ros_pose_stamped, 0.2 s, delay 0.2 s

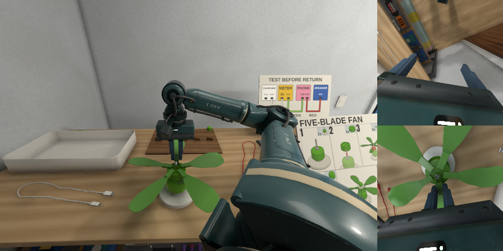R 345 -386 135, 1 0 -100, 80 60 0, 14. L 485 191 287, 0 0 -100, 0 100 0, 110. Base. Head -55 24. Camera 82 -76 428, 52 -75 -41, -82 -57 0
right_pose: {position: {x: 0.3454, y: -0.3864, z: 0.1353}, orientation: {x: 0.445, y: 0.896, z: 0.000, w: 0.003}}
right_gripper: {position: 0.0139}
left_pose: {position: {x: 0.4855, y: 0.1913, z: 0.2868}, orientation: {x: 0.000, y: 1.000, z: 0.000, w: 0.000}}
left_gripper: {position: 0.1100}
base: {forward: 0.0000, left: 0.0000, turn_left: 0.000}
head: {pan: -0.965, tilt: 0.424}

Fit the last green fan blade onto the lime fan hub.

right_pose: {position: {x: 0.3458, y: -0.3865, z: 0.1186}, orientation: {x: 0.445, y: 0.895, z: 0.000, w: 0.003}}
right_gripper: {position: 0.0000}
left_pose: {position: {x: 0.4854, y: 0.1913, z: 0.2868}, orientation: {x: 0.000, y: 1.000, z: 0.000, w: 0.000}}
base: {forward: 0.0000, left: 0.0002, turn_left: 0.000}
head: {pan: -0.963, tilt: 0.424}
